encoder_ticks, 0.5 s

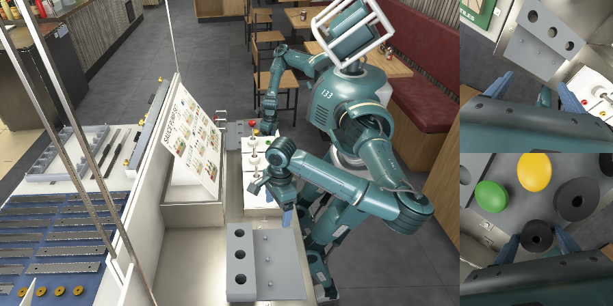R joints 86 67 -122 135 62 -67 109, 277 -249 27, 0 0 -100, -56 -83 0, 73. L joints 110 91 -94 121 -82 104 -129, 323 411 251, 0 1 -100, 35 -94 -1, 90. Torso joints 425. Base. Camera 418 992 913, 4 -79 -61, -100 0 -6
3028,2806,662,3586,2753,1283,3290,73,3299,3087,979,3421,1112,3233,576,90,425,0,0,2048

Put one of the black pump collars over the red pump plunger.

3030,2807,662,3588,2755,1282,3289,48,3299,3087,979,3422,1112,3233,576,90,425,0,0,2048
